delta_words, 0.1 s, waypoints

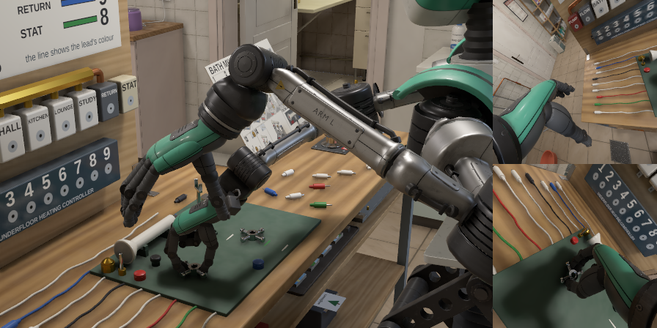R -102 626 1080, 0 100 0, -99 0 11, 24, tips 15 27 124, 23 66 125, 6 66 125, -10 40 64, -21 39 57. L -91 375 789, -1 100 0, 100 1 -1, 96, tips 15 12 123, 21 -106 124, 4 -106 125, -13 -107 122, -28 -104 102. Base. Camera 648, 0 36 93, 100 0 0

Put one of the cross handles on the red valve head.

R up 14 away 1 cw 1 close 15t501510498i499495499m500494499r500500497l501500497 L right 0 B500500500
